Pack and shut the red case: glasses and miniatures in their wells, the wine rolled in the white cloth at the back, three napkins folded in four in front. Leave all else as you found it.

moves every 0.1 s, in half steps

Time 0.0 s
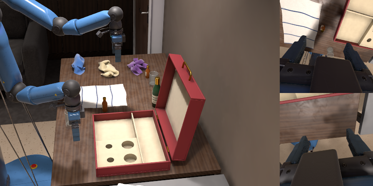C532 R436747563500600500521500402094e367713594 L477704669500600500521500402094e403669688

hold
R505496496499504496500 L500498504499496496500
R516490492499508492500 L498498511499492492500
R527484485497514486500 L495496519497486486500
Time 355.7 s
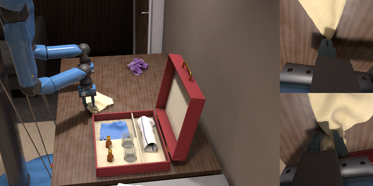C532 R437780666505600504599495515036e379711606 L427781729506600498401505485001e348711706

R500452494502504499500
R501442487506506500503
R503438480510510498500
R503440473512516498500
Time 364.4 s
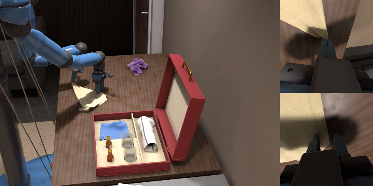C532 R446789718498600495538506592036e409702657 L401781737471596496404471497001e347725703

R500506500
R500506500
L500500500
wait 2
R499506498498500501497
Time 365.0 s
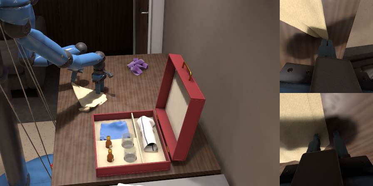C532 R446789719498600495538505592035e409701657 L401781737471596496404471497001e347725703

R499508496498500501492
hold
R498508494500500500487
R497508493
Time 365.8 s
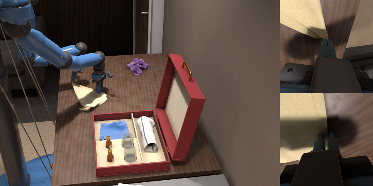C532 R445789718498600495538505592014e408703656 L401781737471596496404471497001e347725703

R498508494498500501496
R497508493
R496508491500500500497
hold
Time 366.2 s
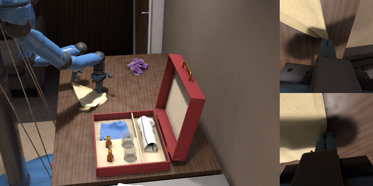C532 R445789717498600495538505592005e408704655 L401781737471596496404471497001e347725703

R496508491498500501495
hold
R497508493
hold
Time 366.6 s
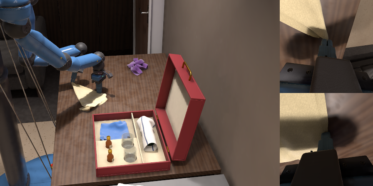C532 R445789717498600495538506592000e408704655 L401781737471596496404471497001e347725703

hold
hold
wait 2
R498498494
R498488494500500500510
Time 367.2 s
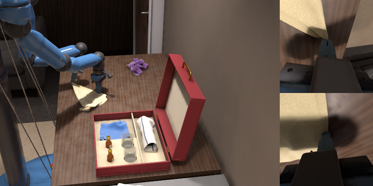C532 R445789716498600494538506592000e407705654 L401781737471596496404471497001e347725703

R506476493502508499508
R513470489502516499514
R520472486502524499500
R525476482502530499517
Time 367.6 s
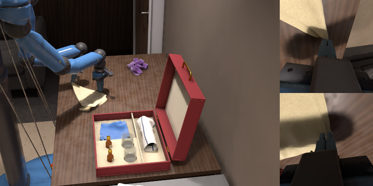C532 R448783713498600496551504586013e407708650 L401781737471596496404471497001e347725703

R528478483502532499500
R526478484501532497511
R526478484501532497500
R527478481502532499509
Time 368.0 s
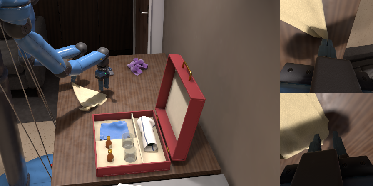C532 R453778710499600498568502573031e408709647 L401781737471596496404471497001e347725703

R527478481504532499500
R526478484503532497504
R520484486501526497500
R513490490500516500500
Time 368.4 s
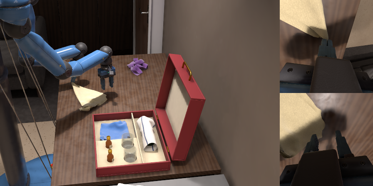C532 R459774707500600500583500556044e409711644 L401781737471596496404471497001e347725703

R507494495500508500500
hold
hold
R495500491500506500500
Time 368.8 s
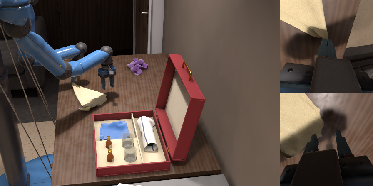C532 R460773706500600500585500552044e410711644 L401781737471596496404471497001e347725703

R491498482501514502500
R485498472503522501500
R482498464503528501500
R479498463501530502500
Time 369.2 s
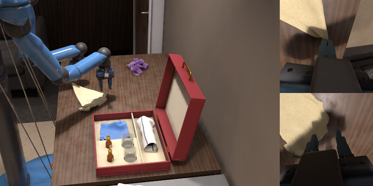C532 R457773700500600502592500539044e406715638 L401781737471596496404471497001e347725703

R479496463501530502500
R482498464503530501500
R482498464503530503500
R482498464501530504500
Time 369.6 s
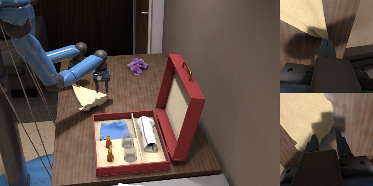C532 R452772691498600504599501513044e401719630 L401781737471596496404471497001e347725703

R481498462501530502500
R479498463501530502500
R479498463501530502500
R481498462503530501500
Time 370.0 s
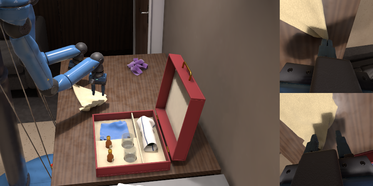C532 R448772683499600505599502490044e395723623 L401781737471596496404471497001e347725703

R482498464503530501500
R482498464501530504500
R482498464501530504500
R481498462503530501500
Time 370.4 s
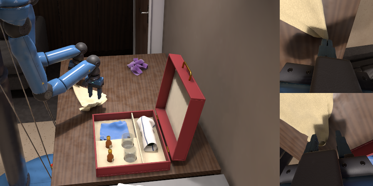C532 R444771675498600508594504467044e389725616 L401781737471596496404471497001e347725703

R480498465503528501503
R485498472501522502500
R490498480501516502500
hold
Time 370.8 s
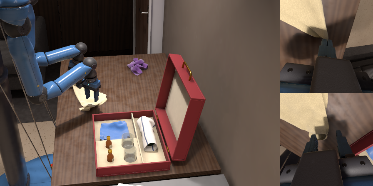C532 R441771669499600509588506453047e384726610 L401781737471596496404471497001e347725703

R499500498
hold
hold
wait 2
R501508504497506499500
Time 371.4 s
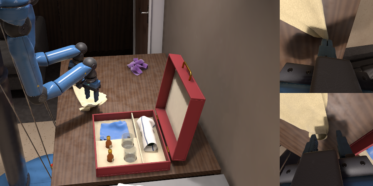C532 R441771669499600509588506453047e384726610 L401781737471596496404471497001e347725703

R504518505494512500500
R505528509493516503500
R506534510493518503500
R505538509494516500500
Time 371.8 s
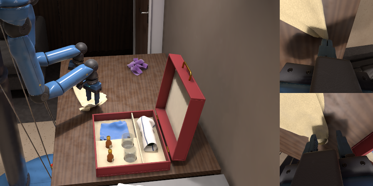C532 R442777671498600504582504443047e386726613 L401781737471596496404471497001e347725703

R505538507496512500500
R501538504498508501500
R500536500
R499530498500500500500
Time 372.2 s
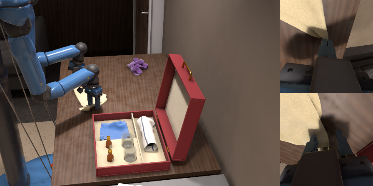C532 R442785672498600502579503438047e387725614 L401781737471596496404471497001e347725703

R500520500
R500510500
hold
hold
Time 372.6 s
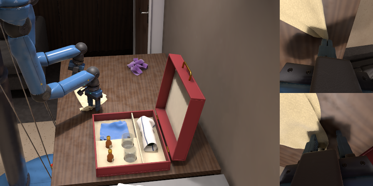C532 R442788672498600502579503438047e388725614 L401781737471596496404471497001e347725703

hold
R499500503500500500493
R497502503500500500487
R497502503
R499500503500500500482
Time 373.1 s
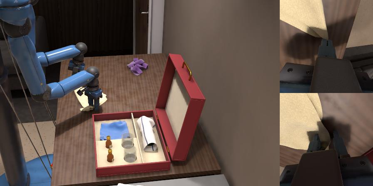C532 R442788672498600502579503438034e387725614 L401781737471596496404471497001e347725703

R500500504
R499500503500500500493
R499500503
R497498503500500500492
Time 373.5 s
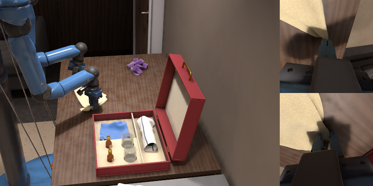C532 R442788673498600502579503438020e388725614 L401781737471596496404471497001e347725703

hold
R499500503500500500496
R499500503
R497500503500500500495
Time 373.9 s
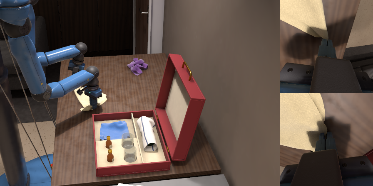C532 R441788674498600502579503438006e388725615 L401781737471596496404471497001e347725703

R497500503
R499500503
hold
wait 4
R500496500 L500494500
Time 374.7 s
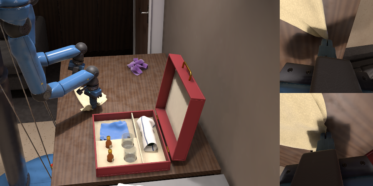C532 R441788674498600502579503438002e388725615 L401781737471596496404471497001e347725703

R500484500e500482500 L500482500e502482499
R500466500e500464500 L500466500e502464499
R501454502e500456500 L500454500e502456499
R498450501e500458500 L498450501e500458500
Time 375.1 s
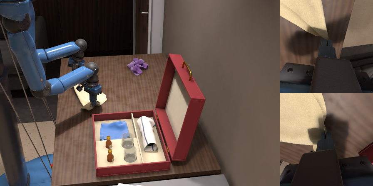C532 R441781674498600502579503438002e388719615 L401774737471596496404471497001e347719703

R500452500e500458500 L498452501e500460500
R500462500e500460500 L499462498e500460500
R500478500e500466500 L500478500e500466500
L500494500
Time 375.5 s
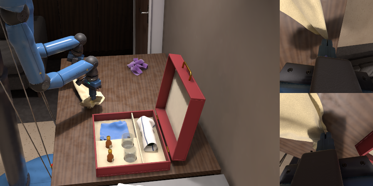C532 R441773674498600502579503438002e388710615 L401766737471596496404471497001e347710703

hold
hold
hold
hold
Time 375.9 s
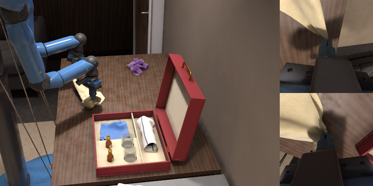C532 R441773675498600502579503438002e388710615 L401766737471596496404471497001e347710703

hold
hold
R505486496501496497500 L513490499500498494500
R512470491502490493500 L528478500499498486500
R516454487505484490500 L540466499498496477500
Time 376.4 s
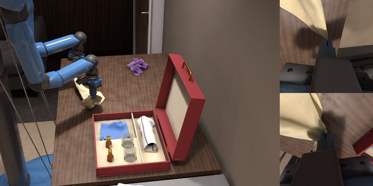C532 R442770674500600503581501441002e387710614 L404764737476597495403476496001e347710703

R520444486504480488500 L551460499498494473500
R522440485503478486500 L556456500497494471500
R522442485505478485500 L556456500498496468500
R522442485505480485500 L556456500498496468500
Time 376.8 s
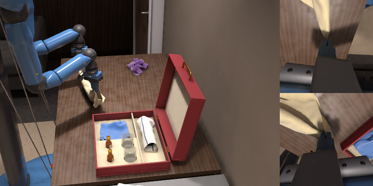C532 R447758670510599507589495455002e385711611 L416754737498600494400498492001e348710703

R522440485505480485500 L556454500499494470500
R520440486503480486500 L553452499497494471500
R520442486503482486500 L549452498497496471500
R521442488506488487500 L543448496498498477500
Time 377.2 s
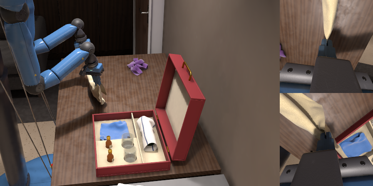C532 R451746668518598512593487467002e383711609 L426745737518598492402517489001e349711704

R519442488508494486500 L540444493497502482500
R519442488508498486500 L538442494496502484500
R519442488508498486500 L536442494496502484500
R517440489508498486500 L536442493496502484500
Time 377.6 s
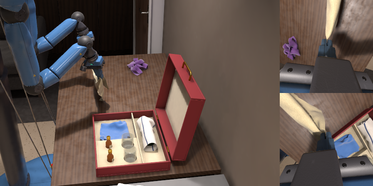C532 R456731665528594519593478470002e383711608 L436731735533594490406532489001e354711706

R517440489508498486500 L534442493496502484500
R520442490508498486500 L535440495496502484500
R520444490508498486500 L534444493496502484500
R513454490506500489500 L528454494498502488500
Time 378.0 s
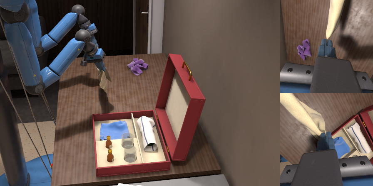C532 R459720663536590525591471470002e384711608 L443720734542590487409541489001e360711710

R508470493503500492500 L518468497499502492500
R505486496 L508484499
R502494499 L502496499499500498500
hold
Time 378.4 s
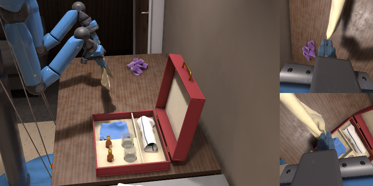C532 R461714661540587527590468469002e385711609 L446714733546587486411545489001e363711711

L500500500
hold
hold
hold
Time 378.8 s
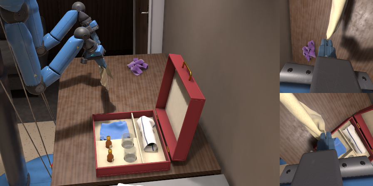C532 R461714661540587527590468469002e385711609 L446714733547587486412545489001e363711711

hold
hold
hold
hold
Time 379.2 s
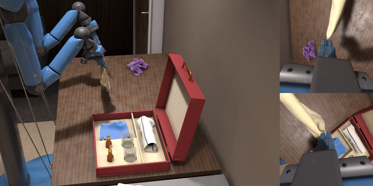C532 R461714661540587527590468469002e385711609 L446715733547587486412545489001e363711711

hold
hold
hold
hold
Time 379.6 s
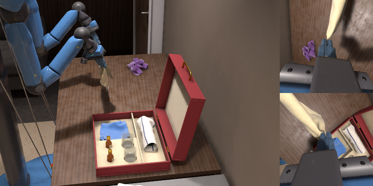C532 R461714661540587527590468469002e385711609 L446715733547587486412545489001e363711711

hold
hold
hold
hold
R489510500 L492508501
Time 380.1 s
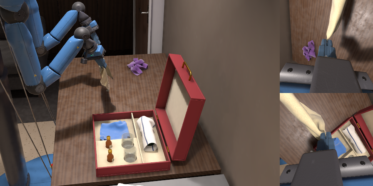C532 R461714661540587527590468469002e385711609 L446715733547587486412545489001e363711711

R478520500 L483520500
R467530498498500501500 L474530499503498501500
R458536497496500501500 L468536500503498503500
R454540498497502503500 L468538500503498503500
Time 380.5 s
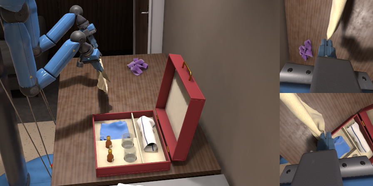C532 R454721661540588526590468470002e378711604 L441721733546588487411545489001e355711707

R457540500497502503500 L470542499501498504500
R470544501498500505500 L479544502500498506500
R487546501497500508500 L493546505501500508500
R512544504497500508500 L515544505501500508500
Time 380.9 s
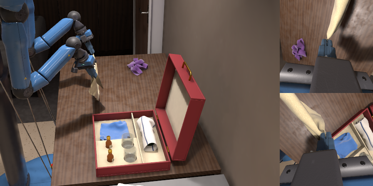C532 R448730661537590523591471469002e373711599 L437730734542590488409541489001e350711704

R533540507498500507500 L533540507499500509500
R545532510500500506500 L545532510498500507500
R551524510500500504500 L550524513
R552522512500500504500 L551522510499500503500
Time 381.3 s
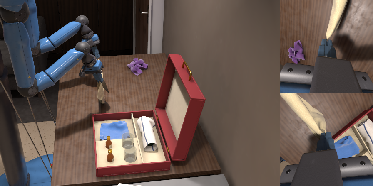C532 R457738663532592522592475470002e378711604 L446738736537592488407536489001e357711708

R551522510 L550524508500500504500
R549528509498500501500 L547528510
R544532509496500501500 L545532510503498501500
R544534509 L545534510503498503500
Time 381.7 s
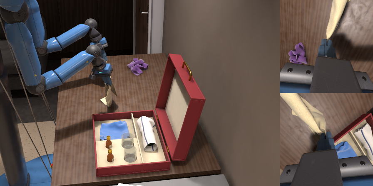C532 R468744665530593521593477470002e386711610 L456745738535593488407534488001e366711713

R542536509499502503500 L544536509
R542538509497502503500 L542536509503500501500
R544536509 L542536509503498503500
R542536509498500501500 L542538509
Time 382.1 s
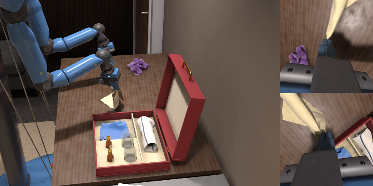C532 R477753667528594519593478470002e394709614 L466753740532594490406531488001e374710716

R540538508498502501500 L542538507503500501500
R540540508497502499500 L540540508
R540542508497500499500 L538542509502498499500
R540542508497500499500 L538542509502498499500
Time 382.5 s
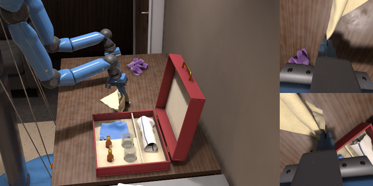C532 R486762669528594517593478469002e401707618 L475762742532594491406531488001e382708718

R540540508 L540540508504500499500
R538540509497500499500 L540540508
R535540508 L535540508502498499500
R527532504 L528532506
